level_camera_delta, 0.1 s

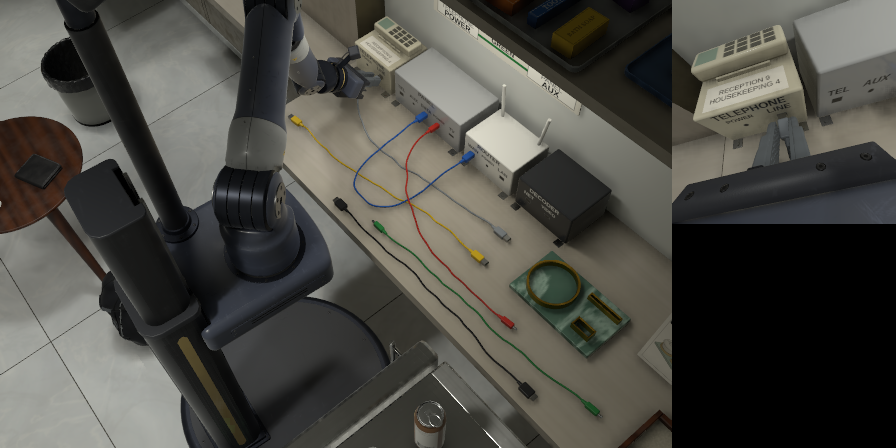R -31 1365 1333, 63 60 49, 61 0 -79, 15. Camera 1418, -7 83 55, 100 9 0

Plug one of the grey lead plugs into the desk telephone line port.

R507500505500500500485
